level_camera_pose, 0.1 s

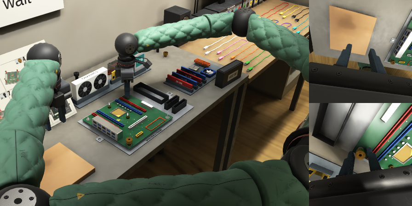R -86 783 1204, 0 100 0, 11 0 -99, 31. L -273 648 819, 1 100 0, 65 -1 76, 42. Camera 823, 2 57 82, 100 -3 0
R478696551500600500511500401031 L432662455501600500565499576042

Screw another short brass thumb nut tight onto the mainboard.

R478696551500600500500500400000
